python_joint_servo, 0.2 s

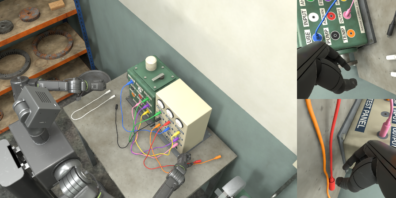R joints 23 47 -34 83 70 -22 -87, 618 -310 26, 76 -25 -60, 31 95 0, 9, tips 13 24 105, 13 54 105, 6 37 62, -8 34 56, -18 33 50. L joints -4 67 -11 135 19 -57 -6, 470 317 156, 53 51 -67, -69 72 0, 9, tips 12 -24 104, 13 -55 105, 5 -36 62, -8 -34 56, -18 -33 50. Torso joints 791. Base. Camera 73 -689 1464, 35 47 -81, 80 -60 -1
right.servo_j([0.402, 0.818, -0.602, 1.445, 1.221, -0.386, -1.516])
right.gripper.move(0.009)
right.move_thumb(0.013, 0.024, 0.105)
right.move_index(0.013, 0.054, 0.105)
right.move_middle(0.006, 0.037, 0.062)
right.move_ring(-0.008, 0.034, 0.056)
right.move_little(-0.018, 0.033, 0.050)
left.servo_j([-0.071, 1.166, -0.191, 2.358, 0.334, -0.987, -0.112])
left.gripper.move(0.009)
left.move_thumb(0.012, -0.024, 0.104)
left.move_index(0.013, -0.055, 0.105)
left.move_middle(0.005, -0.036, 0.062)
left.move_ring(-0.008, -0.034, 0.056)
left.move_little(-0.018, -0.033, 0.050)
torso.move(0.791)
base.move(0.000, 0.000, 0.000)

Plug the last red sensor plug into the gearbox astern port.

right.servo_j([0.348, 0.796, -0.589, 1.472, 1.108, -0.358, -1.426])
right.move_index(0.012, 0.055, 0.105)
right.move_middle(0.006, 0.036, 0.062)
right.move_ring(-0.008, 0.034, 0.055)
left.servo_j([-0.069, 1.165, -0.193, 2.357, 0.334, -0.988, -0.113])
left.move_index(0.012, -0.055, 0.105)
